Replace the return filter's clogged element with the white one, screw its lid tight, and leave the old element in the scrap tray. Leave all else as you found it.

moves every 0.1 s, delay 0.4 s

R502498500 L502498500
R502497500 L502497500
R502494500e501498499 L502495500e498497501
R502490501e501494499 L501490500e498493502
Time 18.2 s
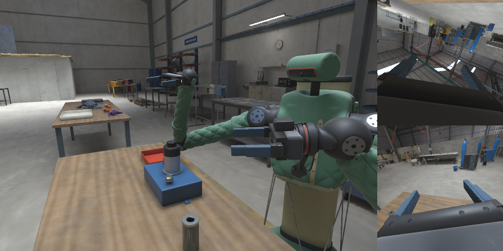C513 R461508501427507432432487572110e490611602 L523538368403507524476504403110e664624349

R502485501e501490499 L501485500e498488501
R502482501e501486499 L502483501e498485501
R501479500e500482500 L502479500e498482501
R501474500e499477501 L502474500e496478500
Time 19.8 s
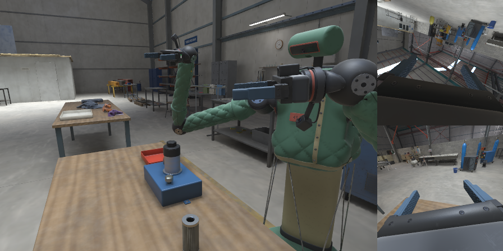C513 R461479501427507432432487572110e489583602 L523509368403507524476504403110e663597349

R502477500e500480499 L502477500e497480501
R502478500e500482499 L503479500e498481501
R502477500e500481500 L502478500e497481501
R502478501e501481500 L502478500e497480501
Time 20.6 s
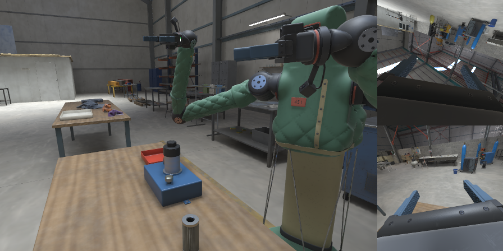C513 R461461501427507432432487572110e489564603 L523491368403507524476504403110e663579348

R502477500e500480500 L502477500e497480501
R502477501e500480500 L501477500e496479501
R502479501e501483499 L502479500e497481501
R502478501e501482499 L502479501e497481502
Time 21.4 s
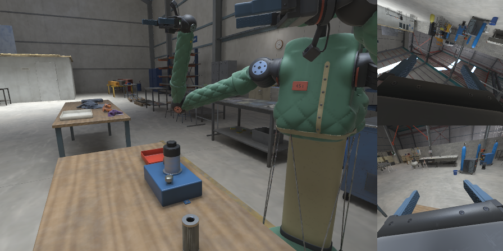C513 R461444501427507432432487572110e489547602 L523473368403507524476504403110e663561348

R502488501e501492499 L502489500e497490502
R502493501e500497499 L502494500e497496501
Re500499500
hold
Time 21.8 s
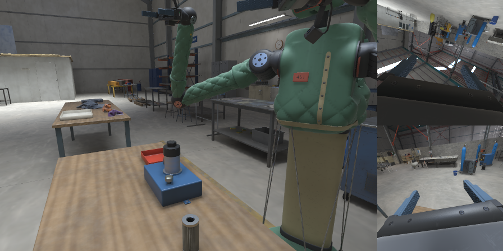C513 R461435501427507432432487572110e489538602 L523465368403507524476504403110e664552349

hold
hold
L495507514492501497500
L488517529483502494500
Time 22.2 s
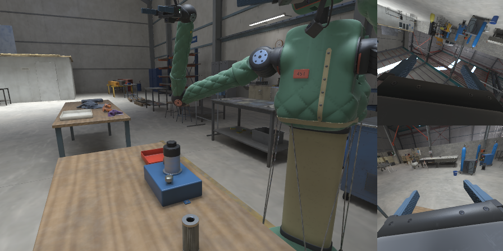C513 R461433501427507432432487572110e490536602 L523463368403507524476504403110e664549349

L482525542475504491500
L479530548471505489500
L478532550470507488500
L478533550471509487500
L479532549472511487500
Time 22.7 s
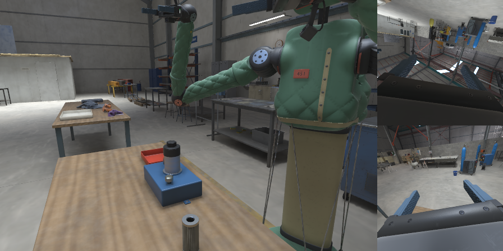C513 R461433501427507432432487572110e490536602 L520467374404514524475494403110e663546348

L480531548473513488500
L481531548474515488500
L480532549474516487500
L480531549475517486500
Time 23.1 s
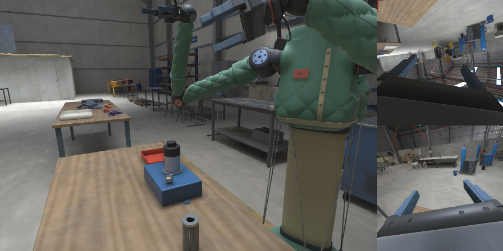C513 R461433501427507432432487572110e490536602 L511481395411539522462459417110e654535346

L480530549477518486500
L481532548478520487500
L483534546480521487500e452481525
L484537543481522486500
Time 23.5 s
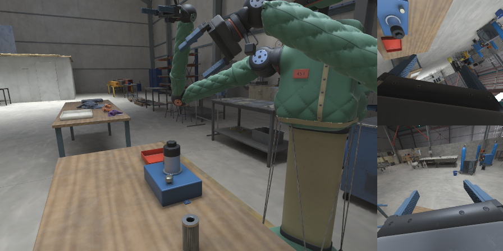C513 R461433501427507432432487572110e490535602 L501496415424562519439440449110e638521347

L485541539482522486500
L487545535484523486500
L489549534486525485500
L491551530487525484500e462503536
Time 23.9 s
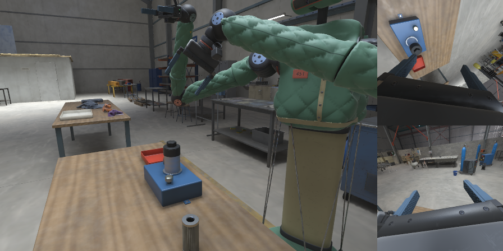C513 R461433501427507432432487572110e489535602 L493511436443581515418443491110e618509356

L493553527489526484500
L493555526490527484500
L493550523492525485500
L495542521495521487500
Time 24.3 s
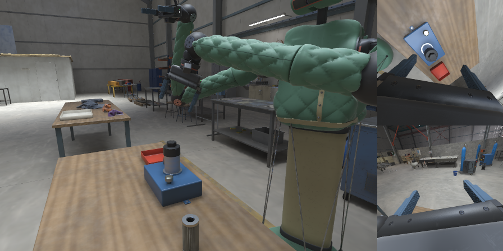C513 R461433501427507432432487572110e489535602 L486531452465593509413464533110e601503368

L497530515497516491500
L500515508498509495500
hold
hold
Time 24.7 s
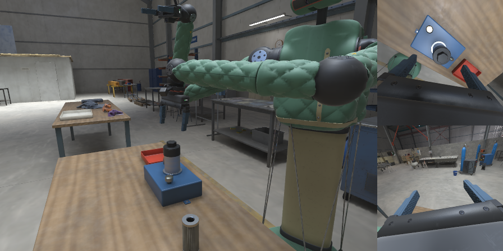C513 R461433501427507432432487572110e489534603 L483554463491600502428492568110e588505384

hold
hold
hold
hold
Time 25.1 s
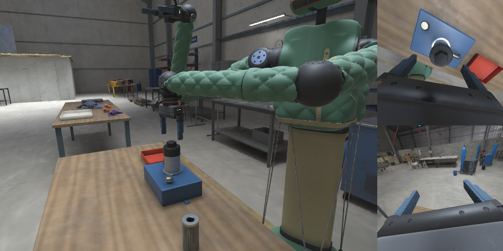C513 R461433501427507432432487572110e489534603 L482563468500600500438500579110e583507391

L502497501
hold
hold
hold
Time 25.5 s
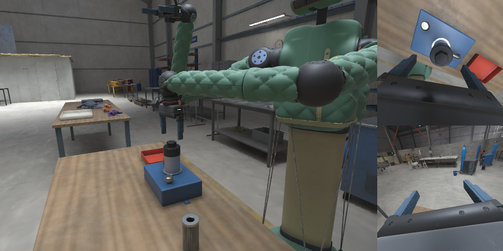C513 R461433501427507432432487572110e489534603 L482563467500600500438500579110e583507391

hold
L500512501500500500485
L498527501
L499534501500499500500
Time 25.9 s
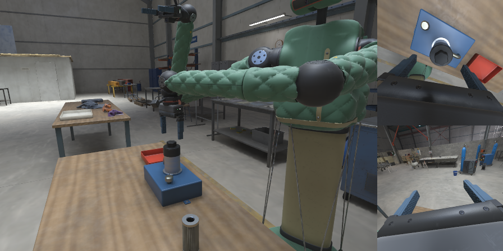C513 R461433501427507432432487572110e489534603 L482563468500600500438500579110e583507391

L501535501e499525511
L501526501
L502517500
L502507500
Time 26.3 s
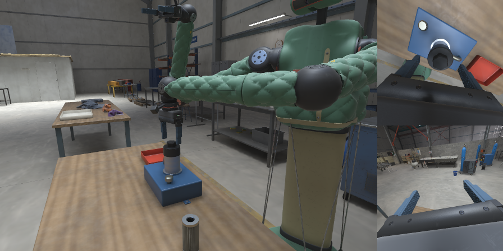C513 R461433501427507432432487572110e489534602 L481570468500600500438500578095e583510392

hold
hold
L501498501500500500460
L501498500500500500460
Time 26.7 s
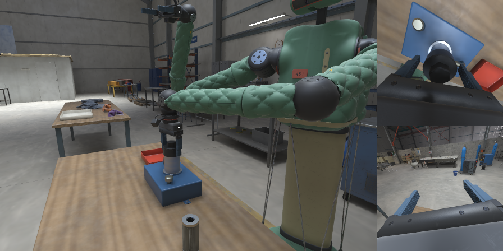C513 R461433501427507432432487572110e489534602 L481581468500600500437500578095e583517393

L501498500500500500460
L502498500500500501460
L502498500500500501490
L502498500500500500490
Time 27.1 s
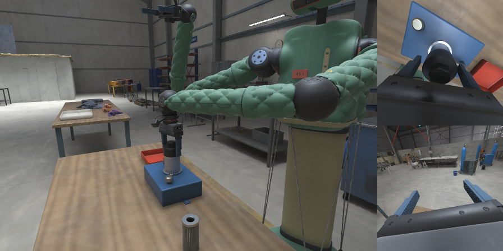C513 R461433501427507432432487572110e489534602 L481581468500600500437500578078e583517394

L502498500500489500490
L501498500500468501500
L501498500500451501500
L501498500500446501500
L501498501500445501500e499516509
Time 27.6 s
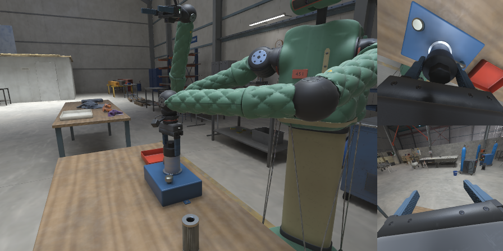C513 R461433501427507432432487572110e489534602 L481581468500600500436500577071e583517393

L501498501500448501500
L500498501500447501500
L500498501500447501500e499517511
L499498501500447501500
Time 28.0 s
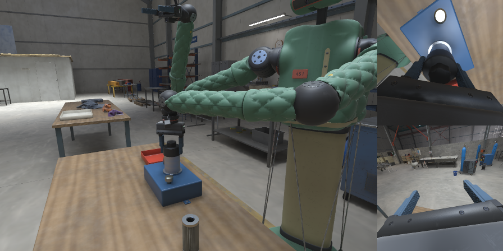C513 R461433501427507432432487572110e489534602 L481581468500600500402500519071e584520394

L499498500500445501500
L499498500500447501500e499517512
L498498500499447501500
L498498500499446501500
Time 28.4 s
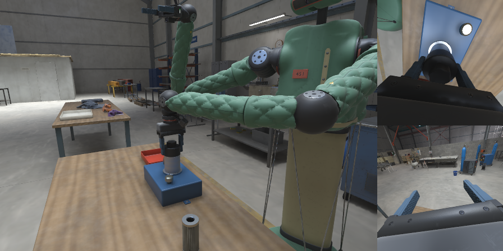C513 R461433501427507432432487572110e489534602 L482581468501600500417500445071e585526395

L498498500500447501500e499518514
L498498499500446501500
L498498499499447501500
L498498498499447501500e499518517
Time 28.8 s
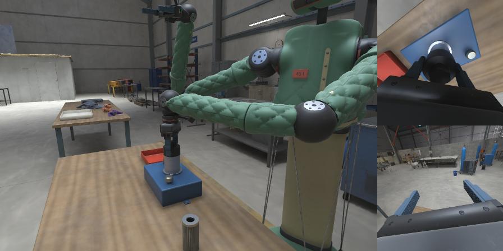C513 R461433501427507432432487572110e489535602 L482581468501600500481500402071e587534398

L498498498500446501500
L499498498500446501500
L499498498500446501500
L499498498500446501500e500520522
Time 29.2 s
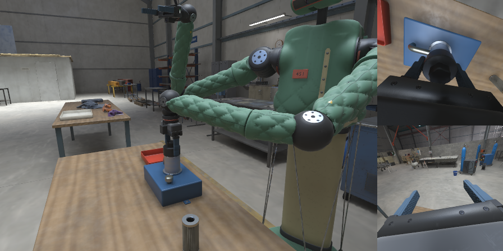C513 R461433501427507432432487572110e489534602 L482581469500600500555500417071e588541401

L499498498500447501500
L500498498500446501500
L500498497500446501500
L500498497500457501500e499516522
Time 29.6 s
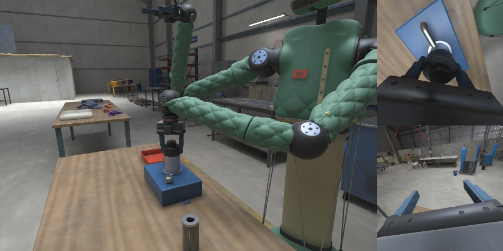C513 R461433501427507432432487572110e489534603 L481581469500600500598500481070e590550407

L501499498500480501500
hold
hold
hold
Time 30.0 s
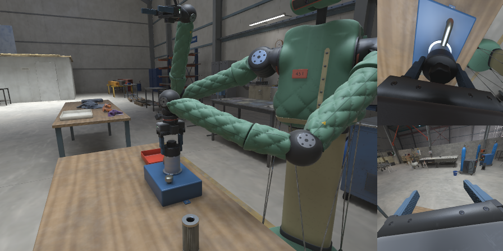C513 R461433501427507432432487572110e489534602 L481581469500600500584500555070e591559415

L501499497500500501514
L501499497500500501513
hold
hold
hold
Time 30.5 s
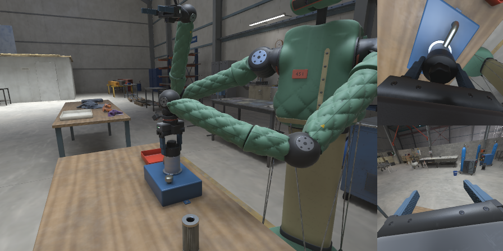C513 R461433501427507432432487572110e489534603 L481581469500600500578500563070e592561418

hold
L502497502500512500500
L501498501500535500500
L501498500500551500500
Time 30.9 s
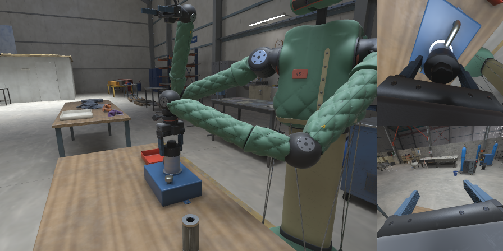C513 R461433501427507432432487572110e489534602 L481581468500600500577500563083e592562417

L501498499500555500500
L502498500500555500500e492477487
L502498500500556500500
L501497501500556500500
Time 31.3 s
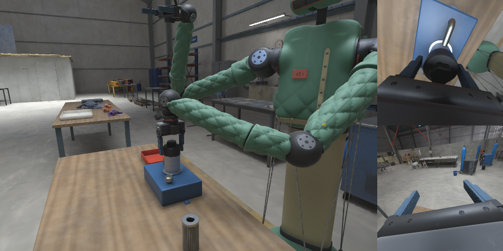C513 R461433501427507432432487572110e489534602 L481581468500600500590500543083e591559414

L501497500500555500500e493478492
L502498500500556500500
L502499500500556500500
L501498500501557500500
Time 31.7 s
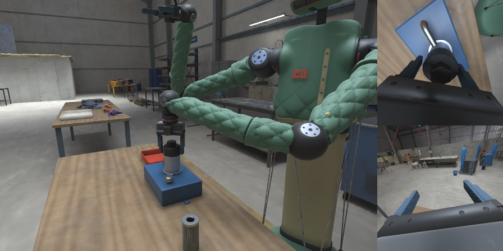C513 R461433501427507432432487572110e489534603 L481581468500600499593500462083e589549406

L501498500501556500500e492482498
L501497500500556500500
L502498501500556500500
L502497500500556500500e494485500
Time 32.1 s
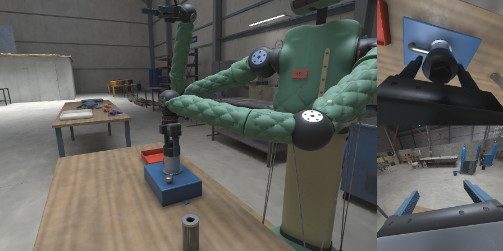C513 R461433501427507432432487572110e489534602 L481581468500600499535499406083e587539400

L502498500500556500500
L502498500500555500500
L501498500500555500500
L501498500500556500500e494489503
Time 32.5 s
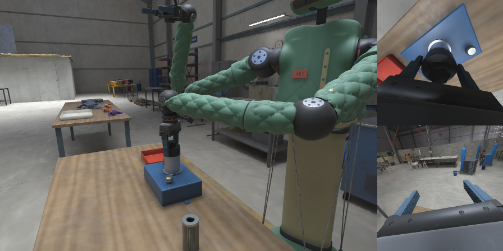C513 R461433501427507432432487572110e489534602 L481581468500600499454500411083e586530397

L501498501500557500500
L502499500500557499500
L502498500500556499500e494491505
L501498500500543500500
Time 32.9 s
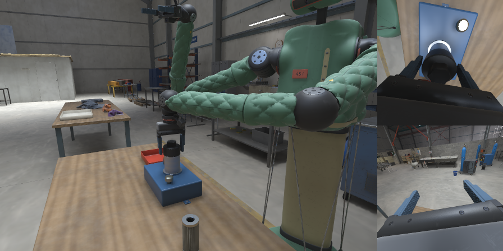C513 R461433501427507432432487572110e489534602 L481581468500600499403500474083e585523394

L502498501500522500500
hold
L501498500
L501499500500499500460
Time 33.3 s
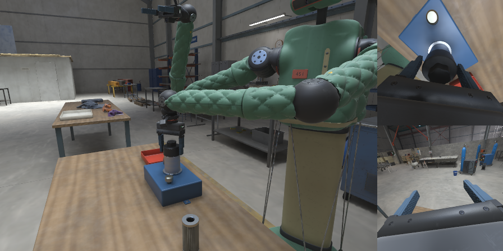C513 R461433501427507432432487572110e489534602 L481581468500600499416500555083e584518394

L501498500500500500460
L502498500500500500460
L502498500500500501460
L502498501500500500490
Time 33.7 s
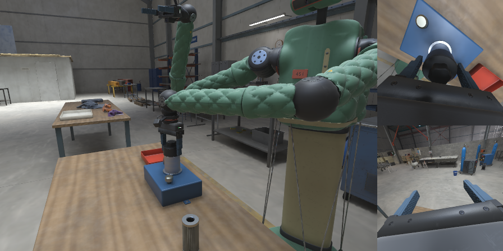C513 R461433501427507432432487572110e489534602 L481581468500600499429500570083e583517393

L502498501500500500490
L502498501500487501490
L502498501500465501500
L501498501500450501500
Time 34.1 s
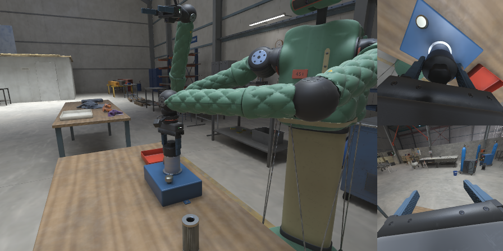C513 R461433501427507432432487572110e489534602 L481581468500600499428501570071e583517393

L501498501500445501500e499516509
L501498501500443501500
L500498501500442501500
L500498501500442501500e499518511
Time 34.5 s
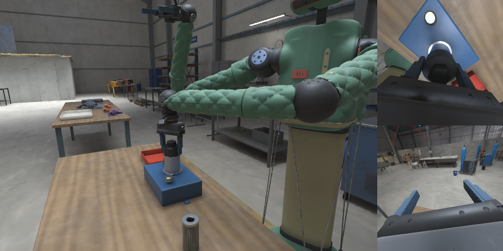C513 R461433501427507432432487572110e489534602 L481581468500600499410501543071e584518394

L499498501500443501500
L499498501500443501500
L499498501500442501500
L498498500499443501500e499519514
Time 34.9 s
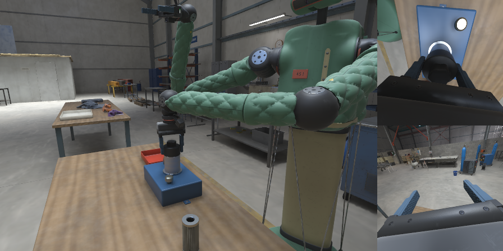C513 R461433501427507432432487572110e489534602 L482581468501600500408501462071e585524395

L498498500499442501500
L498498499499444501500
L498498499499442501500
L498498499499442501500e500520517
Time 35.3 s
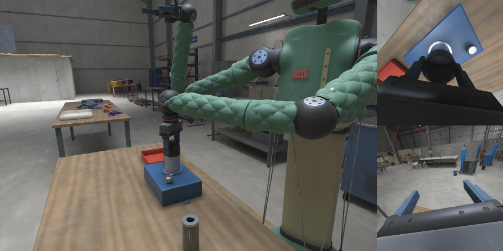C513 R461433501427507432432487572110e489535602 L482581468501600500466500406071e586531397

L498498498499444501500
L498498498499442501500
L498498497499442501500e499520520
L499498497500442500500
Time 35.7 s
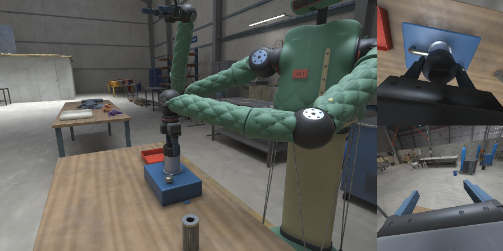C513 R461433501427507432432487572110e489535602 L482581469501600500546500411071e588539400

L499498497500444500500
L500498497500443500500
L500498497500442500500e500521527
L500498497500455500500
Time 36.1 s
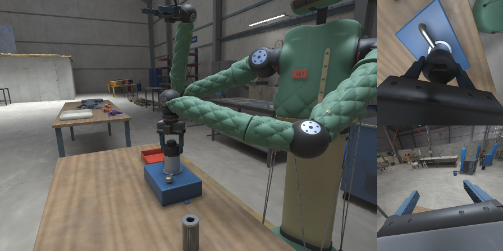C513 R461433501427507432432487572110e489534602 L481581469500600500597500476071e589549406

L501498497500478501500
L501498497500493501500
hold
hold
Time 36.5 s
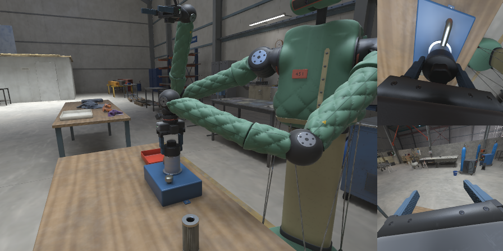C513 R461433501427507432432487572110e489534603 L481581469500600500584500554071e591558414

L501498497500500500514
L501498497500500500512
hold
hold
L502499501500512501500
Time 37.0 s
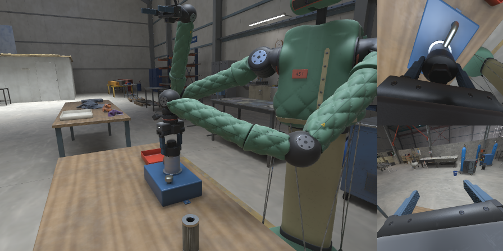C513 R461433501427507432432487572110e489534603 L481581469500600500578500563071e591560417

L502498502500534501500
L502498501500551500500
L501498500500555500500e492476486
L501498499500555500500
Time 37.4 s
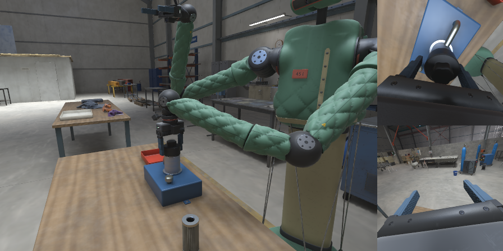C513 R461433501427507432432487572110e489534602 L481581467500600500578500563083e591560416

L501498500500556500500
L502498500500556500500
L502498500500557500500e493479492
L502497500500557500500
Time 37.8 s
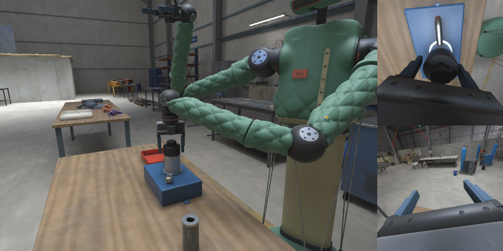C513 R461433501427507432432487572110e489534602 L481581468500600500600500504083e590553409

L502498500500557500500
L501498500500556500500e492481497
L501498500500555499500
L501498501500556500500
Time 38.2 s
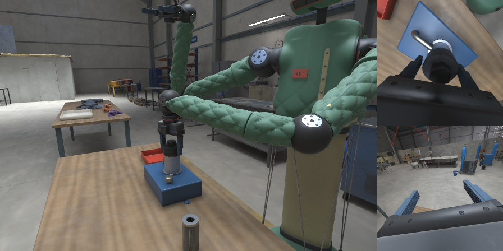C513 R461433501427507432432487572110e489534602 L481581468500600499570500429083e588543402

L501498501501557500500
L502498500501555500500e494486500
L502497500500556500500
L502498500500557500500
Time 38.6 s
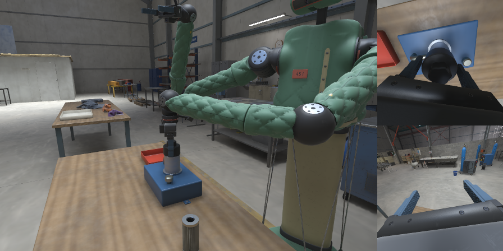C513 R461433501427507432432487572110e489534602 L481581468500600499494499400083e586534398

L501497500500557500500e493487503
L501498500500557500500
L501498501500557500500
L502498500500555500500e494491504
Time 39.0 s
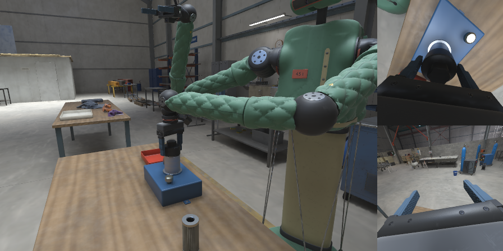C513 R461433501427507432432487572110e489534602 L481581468500600500422500437083e585527395

L502498500500555500500
L502498500500543500500
L502498500500523500500
hold
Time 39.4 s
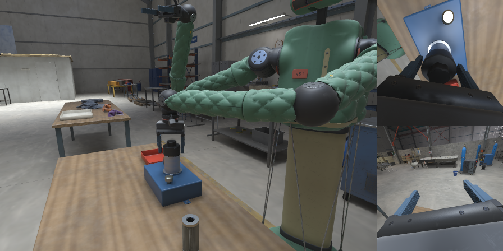C513 R461433501427507432432487572110e489534602 L481581468500600500401500517083e584520394

hold
L501498500500499500460
L501499500500500500460
L501499500500500500460
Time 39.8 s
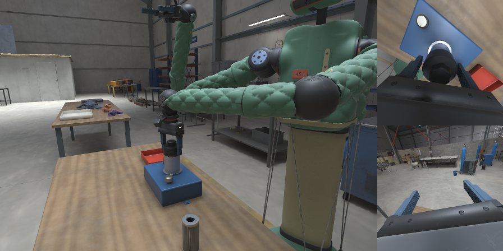C513 R461433501427507432432487572110e489534603 L481581468500600500428500570083e583516393

L502498501500500500460
L502498501500500500490
L502498501500500500490
L502498501500487500490
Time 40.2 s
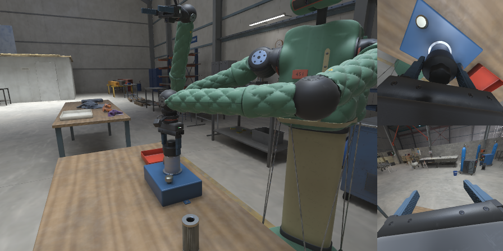C513 R461433501427507432432487572110e489534603 L481581468500600500429500570071e583516393

L502498500500465500500
L502498501500450500500e498516510
L501498501500444500500
L501498501500444500500
L500498501500443500500
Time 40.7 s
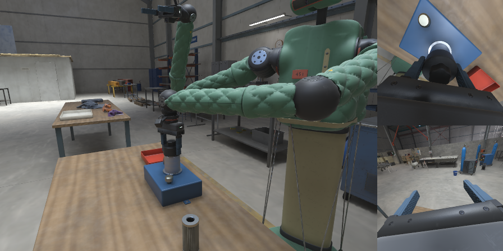C513 R461433501427507432432487572110e489534603 L481581468500600500420500559071e583517393

L500498501500444500500e499517511
L500498501500443501500
L499498501500442501500
L499498501500444501500
